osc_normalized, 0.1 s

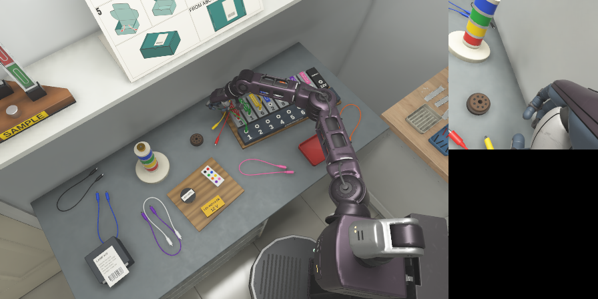R 503 -509 164, 0 8 -100, 100 -2 0, 12, tips 14 22 91, 14 57 92, 5 36 62, -9 33 56, -18 33 50. Base. Camera 349 154 1261, 9 -41 -91, -99 -17 -2

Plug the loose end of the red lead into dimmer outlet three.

[-0.006, 0.019, -0.171, 0.092, -0.006, -0.048, 0.71, 0.000, 0.000, 0.000, 0.000, 0.000, 0.000, 0.000, 0.000, 0.000, 0.000, 0.000, 0.000, 0.000, 0.000, 0.000, 0.000, 0.000, 0.000]
